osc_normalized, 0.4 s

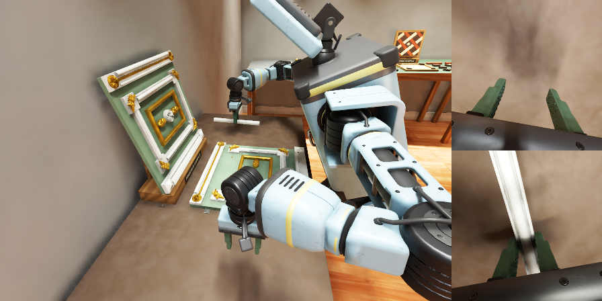R 462 -357 74, 0 0 -100, 9 100 0, 25. L 298 452 98, 0 0 -100, 100 -1 0, 63. Base. Camera 244 794 623, 21 -81 -54, -98 -22 -5

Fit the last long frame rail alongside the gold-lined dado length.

[-0.045, 0.576, 0.093, -0.004, 0.005, -0.543, 0.73, 0.000, 0.000, 0.000, 0.000, 0.000, 0.000, -0.15, 0.000, 0.000, 0.000]
